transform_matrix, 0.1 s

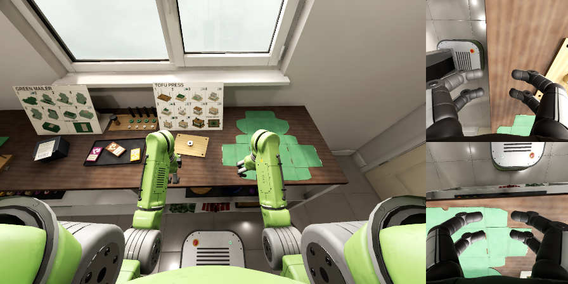R 402 -179 102, 0 0 -100, 0 100 0, 43, tips 18 -29 131, 18 30 130, -18 30 130, -18 -29 130. L 400 180 101, 0 0 -100, 100 0 0, 44, tips 18 30 131, 18 -30 130, -18 -30 130, -18 30 130. Base. Head 0 54. Camera 105 0 765, 59 0 -81, 0 -100 0
right matrix: -1.000 0.001 0.000 0.402 0.001 1.000 0.000 -0.179 0.000 0.000 -1.000 0.102; gripper: 0.043; thumb: 0.018 -0.029 0.131; index: 0.018 0.030 0.130; middle: -0.018 0.030 0.130; ring: -0.018 -0.029 0.130
left matrix: -0.002 1.000 -0.001 0.400 1.000 0.002 -0.001 0.180 -0.001 -0.001 -1.000 0.101; gripper: 0.044; thumb: 0.018 0.030 0.131; index: 0.018 -0.030 0.130; middle: -0.018 -0.030 0.130; ring: -0.018 0.030 0.130
base: 0.000 0.000 0.000
head: -0.001 0.943

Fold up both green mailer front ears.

right matrix: -1.000 0.001 0.000 0.402 0.001 1.000 -0.001 -0.179 0.000 -0.001 -1.000 0.101; gripper: 0.044; thumb: 0.018 -0.030 0.130
left matrix: -0.002 1.000 0.000 0.401 1.000 0.002 -0.001 0.180 -0.001 0.000 -1.000 0.101; thumb: 0.018 0.029 0.130; index: 0.018 -0.029 0.131; middle: -0.018 -0.029 0.131; ring: -0.018 0.029 0.131
base: 0.011 -0.060 -0.005
